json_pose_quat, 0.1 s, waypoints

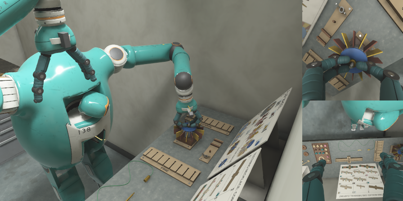R 270 -140 436, 0 1 -100, 0 100 1, 126, tips 0 -75 146, 12 74 147, -12 74 147. L 383 331 80, 10 14 -99, -74 -65 -16, 12, tips 0 15 129, 12 -14 130, -12 -13 131. Base. Camera 742 -399 660, -54 69 -48, 79 61 -2
{"right": {"position": [0.270, -0.140, 0.436], "rotation": [0.001, 0.001, 1.000, 0.003], "gripper": 0.126, "thumb": [0.000, -0.075, 0.146], "index": [0.012, 0.074, 0.147], "middle": [-0.012, 0.074, 0.147]}, "left": {"position": [0.383, 0.331, 0.080], "rotation": [0.084, -0.909, 0.409, -0.015], "gripper": 0.012, "thumb": [0.000, 0.015, 0.129], "index": [0.012, -0.014, 0.130], "middle": [-0.012, -0.013, 0.131]}, "base": [0.000, 0.000, 0.000]}

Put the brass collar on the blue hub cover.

{"right": {"rotation": [0.001, 0.000, 1.000, 0.001]}, "left": {"position": [0.383, 0.331, 0.084], "gripper": 0.014, "thumb": [0.000, 0.017, 0.129], "index": [0.012, -0.016, 0.131], "middle": [-0.012, -0.015, 0.131]}, "base": [0.000, 0.001, -0.001]}
